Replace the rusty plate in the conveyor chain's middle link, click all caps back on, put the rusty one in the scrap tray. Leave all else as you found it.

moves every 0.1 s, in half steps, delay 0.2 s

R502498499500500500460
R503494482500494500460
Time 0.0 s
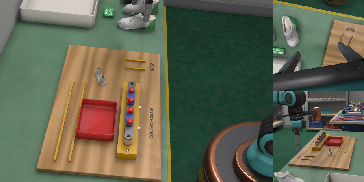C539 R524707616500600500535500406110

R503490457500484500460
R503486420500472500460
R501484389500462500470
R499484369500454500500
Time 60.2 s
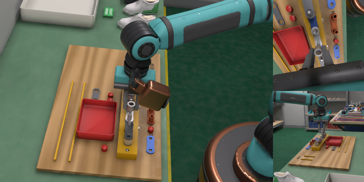C539 R518722501499600500600501496023

R501528502
R501532502
R501530502
R503524501
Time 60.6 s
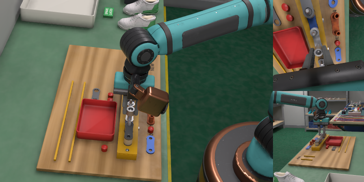C539 R518728501500600500600500496023

R503514501
hold
hold
R501500502500500500511
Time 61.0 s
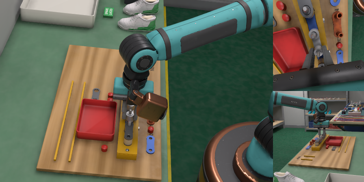C539 R518732501500600500600500496023

hold
hold
hold
R502492499
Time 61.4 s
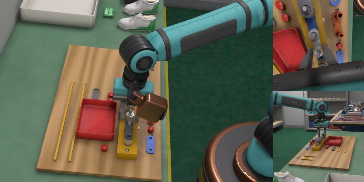C539 R518732501500600500600500496034

R502474499
R501454502
R492436514
R478432529
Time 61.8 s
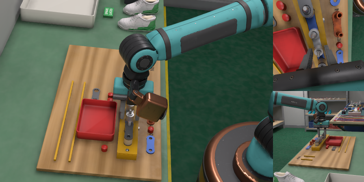C539 R518729501500600500600500496034

R457438550
R442452568
R432470583
R426486589500498500500
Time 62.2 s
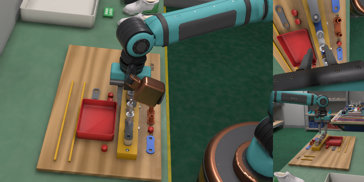C539 R512719507500600500600500496034

R426508591
R426524589
R434546582
R441562571
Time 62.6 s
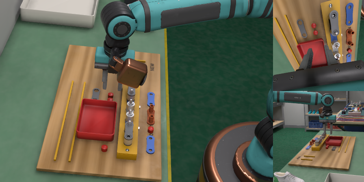C539 R502719520500600500600500497034

R457580554
R469586539
R484566521
R494536510
